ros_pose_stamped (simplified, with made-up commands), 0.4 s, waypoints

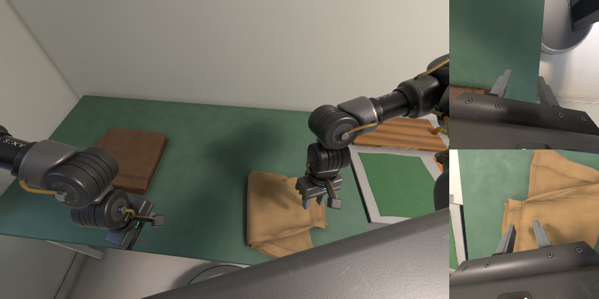R 291 -341 93, -19 -7 -98, -2 100 -7, 37. L 328 146 112, 5 -13 -99, -83 55 -11, 53. Base. Head -14 53. Camera 122 -18 694, 58 -15 -80, -25 -97 0
right_pose: {position: {x: 0.2910, y: -0.3407, z: 0.0926}, orientation: {x: 0.007, y: -0.994, z: 0.037, w: 0.098}}
right_gripper: {position: 0.0367}
left_pose: {position: {x: 0.3280, y: 0.1459, z: 0.1118}, orientation: {x: 0.470, y: -0.880, z: 0.069, w: 0.007}}
left_gripper: {position: 0.0531}
base: {forward: 0.0000, left: 0.0000, turn_left: 0.000}
head: {pan: -0.249, tilt: 0.929}

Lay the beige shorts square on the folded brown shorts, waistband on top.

right_pose: {position: {x: 0.3423, y: -0.3130, z: 0.0983}, orientation: {x: -0.051, y: -0.995, z: 0.050, w: 0.066}}
right_gripper: {position: 0.0427}
left_pose: {position: {x: 0.3225, y: 0.0722, z: 0.1112}, orientation: {x: 0.308, y: -0.949, z: 0.071, w: 0.019}}
left_gripper: {position: 0.0545}
